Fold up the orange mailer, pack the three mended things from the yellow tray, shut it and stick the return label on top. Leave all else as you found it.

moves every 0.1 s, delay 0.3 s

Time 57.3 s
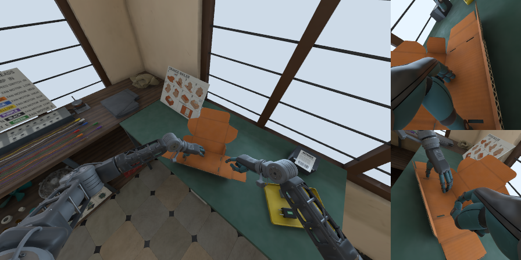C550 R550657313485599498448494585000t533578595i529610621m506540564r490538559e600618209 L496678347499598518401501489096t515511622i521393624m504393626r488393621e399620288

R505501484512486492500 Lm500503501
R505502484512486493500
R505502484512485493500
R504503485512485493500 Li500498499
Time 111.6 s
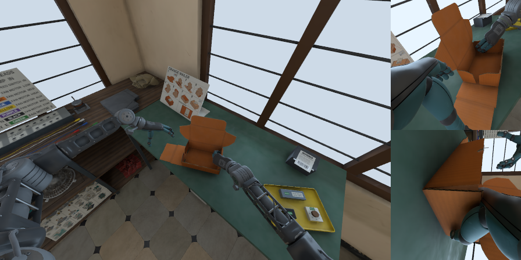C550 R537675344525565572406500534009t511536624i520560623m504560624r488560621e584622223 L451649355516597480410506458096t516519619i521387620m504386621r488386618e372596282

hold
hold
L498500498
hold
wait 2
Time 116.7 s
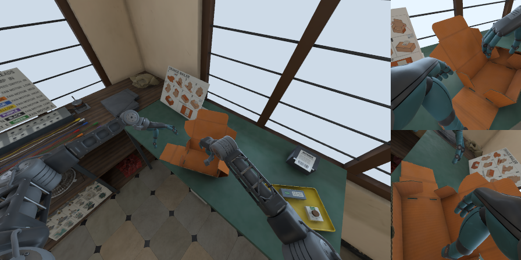C550 R514657339511599506450500587073t515502624i521591625m504591625r487591622e570614239 L460650355534586463427499431096t515522617i521384618m504383619r488383616e375600284

R500542500t500498500i500503500m500503500r500503500 L513504501487485495500t500502498i500498498m500498498r500498499e502502501
R500533500t500498500i500502500r500502500 L513503501487485495500e502502501
R500524500 L514504501487485494500t500502498i500498498m500498498r500498498e503504501
R501513500500501500500 L514504501487485494500t500502499
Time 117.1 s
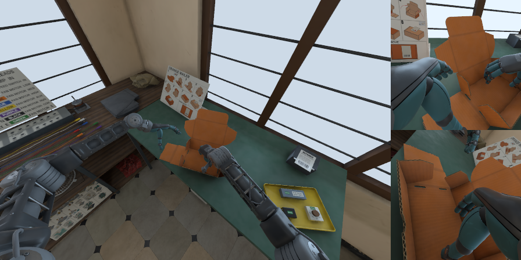C550 R514674338511599506451501587077t515501624i521593625m504593625r487594622e567618237 L466651356549576457443490418096t515524616i521382617m504381618r488381614e377602284

L514504500487485495500t500502499i500498499m500498499r500498498
R503513496t501503501i501505500 L514505497487486495500t500502499
Ri501506500 L515506496489487495500
Rt501504501i501507500 L515508492492491497500
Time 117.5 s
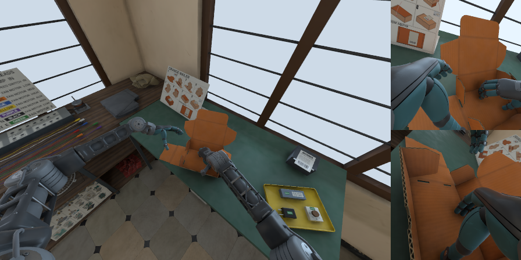C550 R513678339510599507451498587081t514497624i521590626m504594625r487595622e565620237 L473652356564563456460478411096t515526614i521380615m504379616r487379612e378604284

Ri501508499 L514508490496495498500
Rt501505501i501509499 L508506492
L503503496500500500500
Rt502505500i500504499
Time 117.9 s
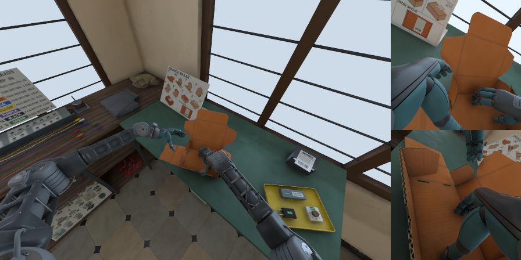C550 R513678339510599507451499587080t514497624i521590626m504594625r487595622e565620237 L479654354573554458471469410096t515526614i521379615m504379616r487378612e378605284

Rt501505501i500498500m500499500
Rt501510501i499493501m500497500
Rt501515501i499489501m500496500
Rt501513501i499491501m500497500
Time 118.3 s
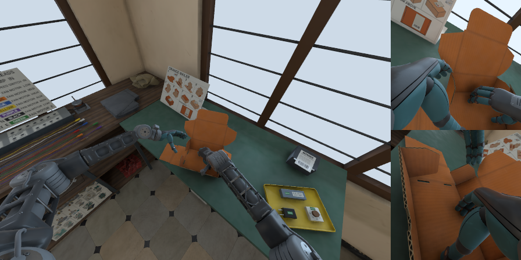C550 R513678339511599506451500587084t514497624i521598625m504594625r487595622e565619237 L480655353573554458471469410096t515526614i521379615m504379616r487378612e378606284

Rt502512501 L500500499
Rt502510501i500493501m500500501
Rt502508501i500494501m500501500
Rt502507501i500495501
Rt501506501
Ri500496501
Rt501505501m500501500 L505501497t500503498i500498498m500498498r500498499
L512501495
Rt502505501 L519501493
L520501492
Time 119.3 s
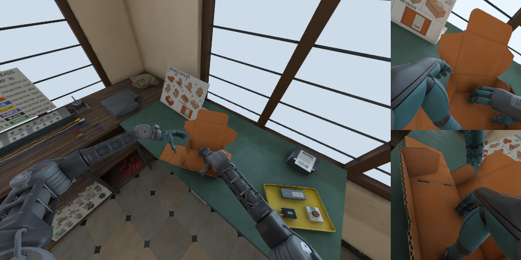C550 R513678339510599506451499587083t514496624i521597625m504593625r487595622e565619237 L480655353573554458471469410096t515527614i521379615m504379616r487378612e379606284

Rt502504501 L516503490502500499500
L507507486506501498500
Rt501504501 L498511482509504497500
Rt501505501 L491512479512508496500
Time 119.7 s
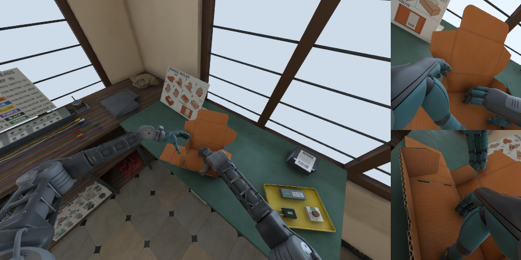C550 R513678339510599506451499587084t514496624i521596625m504593625r487595622e565619237 L487655351573554458471469409096t515530612i521377613m504377614r487376611e381608285

Rt501506501 L488513479513511495500
Rt501508501i500496500 L486515479513512494500
L488517481513511493500m498501501
Ri500496501 L491518483514508492500m497502501r501502501
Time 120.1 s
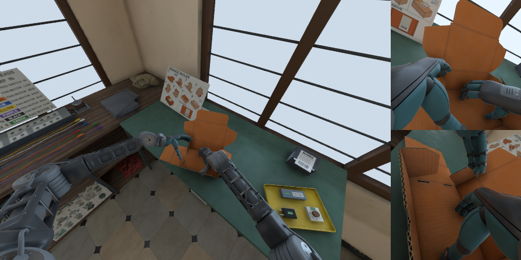C550 R513678339510599507451499587084t514496624i521596625m504593625r487595622e565620237 L486658345572557461463484408096t515530612i521377613m506376613r487375610e377609279

Rt501507501 L495518487514505491500
Ri500496501 L498518491515502491500m496503501r501503501e508532473
Rt502506501 L502517493514497492500m495503501
L505516493513492493500
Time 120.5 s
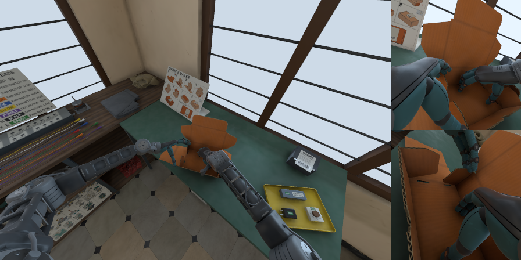C550 R513678339510599506451499587084t514496624i521596625m504593625r487595622e565619237 L482664339573558464452508413096t515530612i521377613m506375613r487375610e376618270

Ri500497501 L508513493509488495500r502502501
Rt501505501 L511510493504484498500m494503502r502502502
L510505495500485500500t500497502i500505503m497506504r501504504
Rt501505501 L506503497497491500500
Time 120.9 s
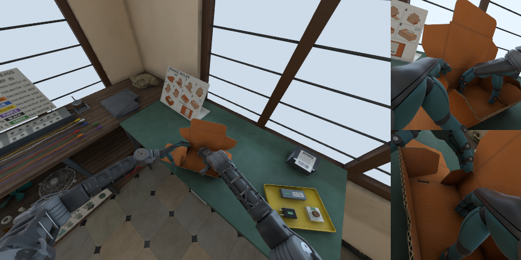C550 R513678339510599506451499587084t514496624i521596625m504593625r487595622e565619237 L483668338581555481459531414096t515530612i521377613m506375613r486376610e380630257

Rt502507501i500496500 L502503501i500504503m498506504r501505504
Rt502508501i500495500 L501503502496499501500t500501500i500498499m497502500r500506504
Rt502509501m500499500 L502503502t500498501i499500500m496502500
Rt502508501 L501503502496500501500
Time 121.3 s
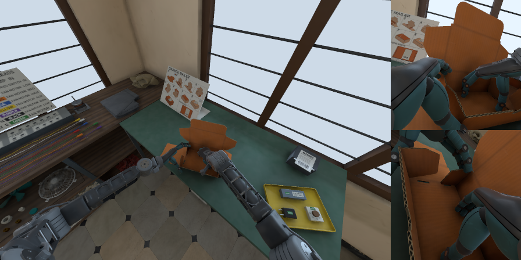C550 R513678339510599507451499587084t513496624i521596625m504593625r487595622e565619237 L486669338584554497475533409096t515527614i521381615m507377615r487378612e379630255

Rt502507501i500496501m500500501 L502503502496500500500t501496502i500503501m496504502r501505503
Rt502506501m500501500 L502503502496499500500t501496502i500503502m496505503r501506503
L502504502496499501500
Rt501505501i500497501 L502504502
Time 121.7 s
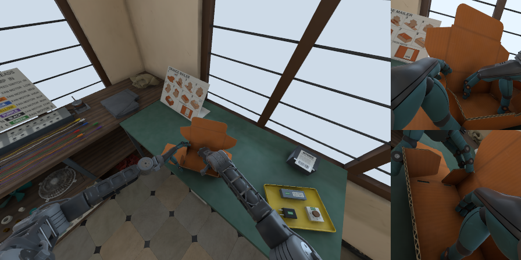C550 R513678339510599506451500587083t514496624i521597625m504593625r487595622e565619237 L486668340584555496475532408096t515526615i521381615m508378615r486379614e378628258

L501504501496500501500t501497502i500501501m495504502r501505502
hold
Lt501497502i500501501r501505503
Rt502506501i500497500 Lt501497502i499502501m495505503r501505503
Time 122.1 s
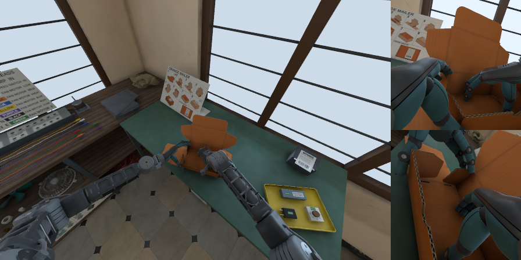C550 R513678339510599507451499587084t513496624i521596625m504594625r487595622e565619237 L487668341583555497477531408096t514524615i521384617m509379616r487382615e378626261

Rt502507501i500496500 Lt501496502
R504510496 Li499502501m495506503r501506503
R504497496t502506501i500497501
R504481496t502503501i500498501m500501500r500501500
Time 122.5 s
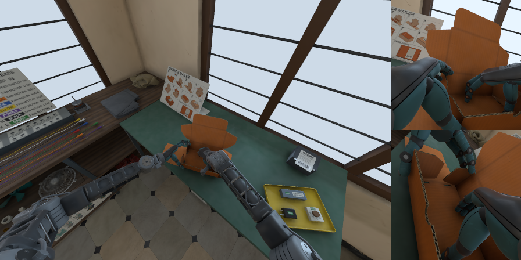C550 R513678339510599506451499587084t513496624i521596625m504594625r487595622e565619237 L487668342583555497477530408096t513522617i521386619m509380617r487383617e378625261

R503459498t501499500i500500501m500502500r500502500 Lt501499500r501506502
R502444500501499500500t500496500i500503500m500503500r500503500 Lt501501500i500499500
R503439500501497499500 Lt501502499
R506443497501495498500t500497500i500502500m500503500r500502500 Lr501506503
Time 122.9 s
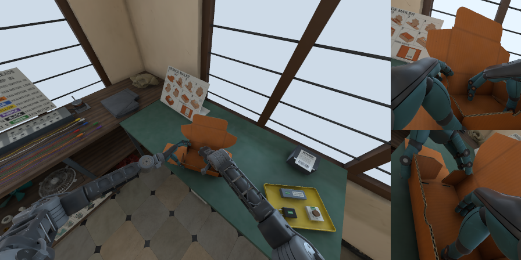C550 R514670338511599506452500588080t515499625i521595626m504595625r487596622e568618237 L487667342583555497477530407096t514520618i521387619m510381618r487384617e377625262

R512457494502490496500e520480502 Lm494504503
R517474491504485495500t500498500i500502500m500503500r500502500e524487495 Lm494504502
R521489490506482494500
R521495491509482495500t500498500i500502500m500502500r500502500
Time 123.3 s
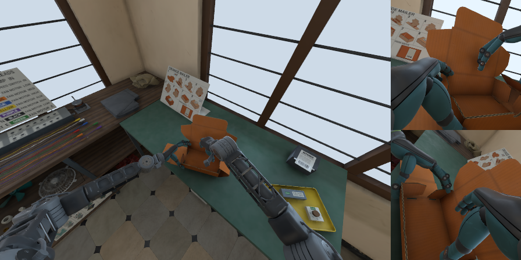C550 R516648338513599509445499584087t515496624i521598626m504598625r487598622e574610239 L487667342583555497477530407096t515522617i521387620m510381618r487384618e378625262

R521500495512484498500r500502500
R521503498514487501500t500498500i500502500m500502500r500502500
R520506500516489504500 Lt500501500
R518507502517490505500t500498500i500502500m500502501r500502500
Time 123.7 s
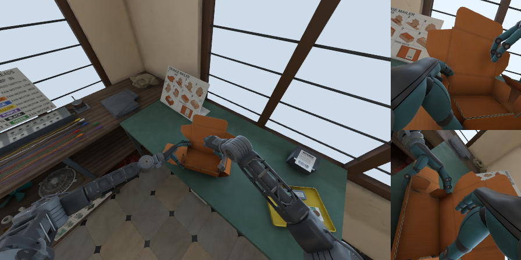C550 R524644336515596524427494568092t515493624i521600626m504600625r487600622e584610233 L487667342583555498477530407096t515522617i521386619m510382619r487385618e377625262

R517508503517491506500m500501500
R517508503517491506500t500499500i500501500m500502500r500502500
R518509503518491506500t500499500
R518508504518491506500i500502499r500502500
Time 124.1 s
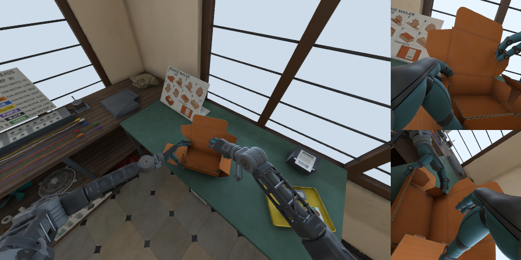C550 R531647337504588547418475552096t515491624i521602626m504603626r487603622e591615224 L487667342583555498477530407096t514523617i521386619m510382619r487385618e377625262

R516508504515492505500t500499500m500501500
R513506503512494504500
R507504501507496502500i500501500
hold
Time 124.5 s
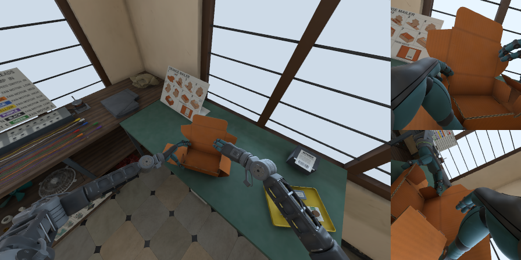C550 R537649340490575566416458534096t515490624i521603625m504604625r487605622e592620217 L487667342583555498477530407096t514523617i521386619m510382619r487385618e377625262

hold
hold
hold
hold
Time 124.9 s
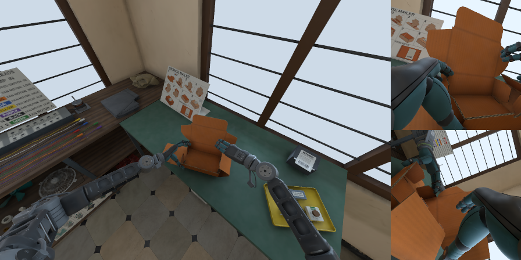C550 R539650340486570570416454529096t515490624i521604625m504604625r487605622e590624215 L487667342583555498477530408096t514523617i521386619m510382619r487385618e378625262

R501500499
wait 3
R502503499499499500500
R503507498498498501500
R504515498496497502500
R504523499495497502500
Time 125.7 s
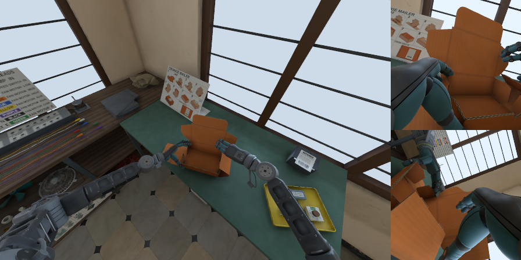C550 R539650340486571569416455529096t515490624i521604625m504604625r487605622e590624215 L487667342583555498477530408096t514523617i521386619m510382619r487385618e378625262

R502530500
R497532501i500499500m500499500r500499500
R491524501501501500500
R488511503502502499500t500503501i500497501m500496500r500496500e492503503
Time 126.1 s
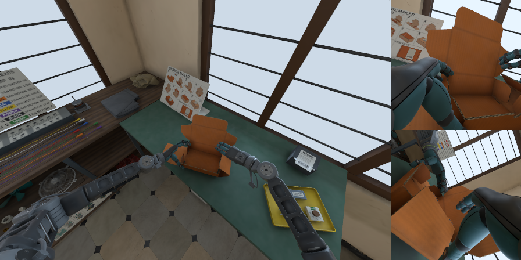C550 R540658340482574565416454528096t515490624i521604625m504604625r487605622e586626216 L487667342583555498477530408096t514523617i521386619m510382619r487385618e377625262

R487501503503502498500t500507502m500499500r500494500e498500501
R489495502505503498500t501512503i500495502m500498501
R492495500505503498500t501512502i500495501
R495497499504503499500t501510502i500496501m500498500
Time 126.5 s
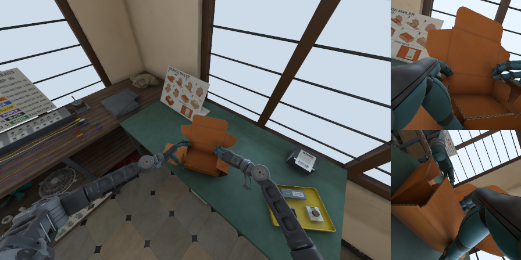C550 R536665341484572567415455528095t515492624i521602626m504602625r487601622e583628217 L487668342583555498477530408096t514523617i521386619m510382619r487385618e378626262

R497498500504502499500t500507501i500497501m500498500r500499500
R498500500503501499500t500504500r500498500
R498501499502501499500t500507500i500496500m500498500
R499501499502501499500t500503500i500499500m500499500 Lt501498501
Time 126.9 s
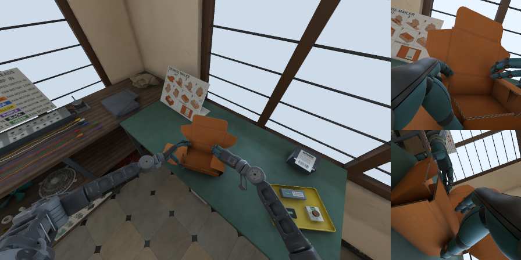C550 R533663342488568572416454528080t515503627i521597627m504600626r487598622e582630215 L487667342583555498477530408096t514523617i521386619m510382619r486385618e378625262

R499501499502501499500t500507500i500498500m500498500 Lt501494503i500502501m494506503
R499501499502501499500t500503500i500501500m500499500 L500506497m494506502
R499502499502501499500t500506500i500498500 Lt501494502i499503501
R499502498502501499500t500501500i500501500m500501500 L500506497m494506502r501506502
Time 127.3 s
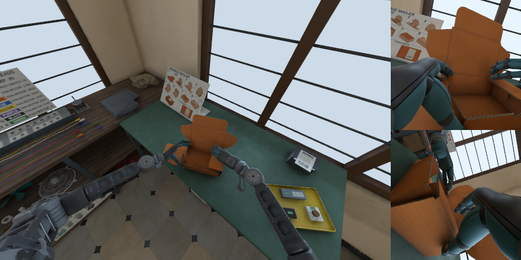C550 R533663342489566574415455528075t515506626i521594627m504598626r487597622e582631214 L487667342583555498477530408096t514522618i521387620m510382619r486385618e378625262

R499502498502502499500t501504500i500499500m500499500 L500505497
R500502499502501499500t501505500i500498500
R500502499t501508500i500495500m500497500r500498500 L500505498t500497501i500501500
Ri500496500m500497500r500497500 L499505498t500495502i500502501m495506502
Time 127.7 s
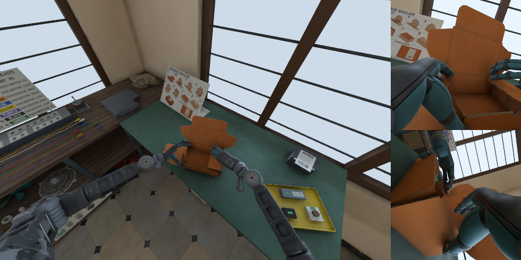C550 R532664341492564576415455528073t514508626i521593627m504598626r487597622e581632213 L486667341583555497477530408096t515518619i521390621m510384620r486386618e377625261

Rt501507499i500496499m500496499r500496500 L499504498t500495502r501505502
Rm500497500 L499504498t500494502i500502501m495506502r501505502
Rt501506499i500497499m500496500r500496500 Lt501492502i500503501m495506502r501505502
Rt501509498i500494499m500493500r500493500 L499504499t501491502i500503501m495506502r501505502
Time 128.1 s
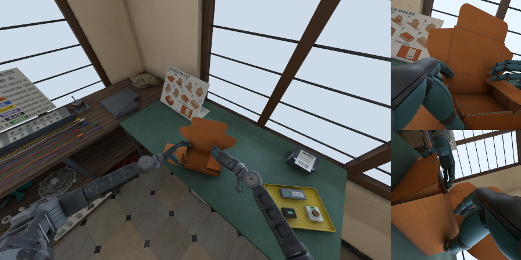C550 R532664341492563577415455528062t514513626i521587627m504594626r487594622e581632213 L486667341583555497477530407096t514515620i521392622m509386620r486387619e377625261

Rt501511498i500492499m500491500r500491500 Lt501491502i500504501m495506502r501505502
Rt502513497i500490499m500490499r500490500 Lt500492502i500504501m495506502r501505502
Rt501491500i501501500m500496500r500497500 Lt500491503i500506503m495510504r501507502
Rt501488500i501505500 Lt500493503m495508504r501510502
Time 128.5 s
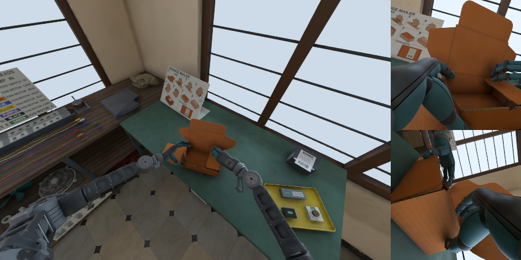C550 R532664341492563577415455528050t514519625i521581626m504587625r487586622e581632213 L485667341583555497477529407096t515509622i521395623m509389622r486389620e376625261

Rt501487500 Lt501497502i500501502
R500500500500501500500t500495500i500502500 Lt501501501i500498501m495505502
Rt500501500 Lt501502500
Rt500503500 Li500498500m496504501
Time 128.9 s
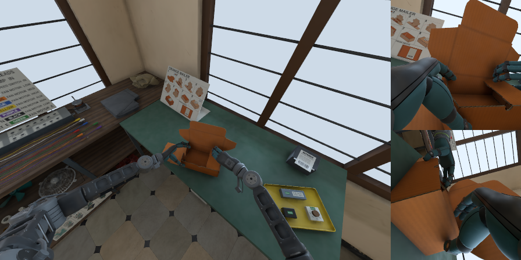C550 R532664341492563577415455528058t515510624i521583626m504583625r487583622e581632213 L485667341583555497477530407096t514507624i521400626m509392624r486394621e376625261

L501505497t500503499i500496498m496502500r502500500
Lt500506498i500493497m496499499r502496499
Lt500506498i500492497m495498499r501494499
Lt500505498r502495499
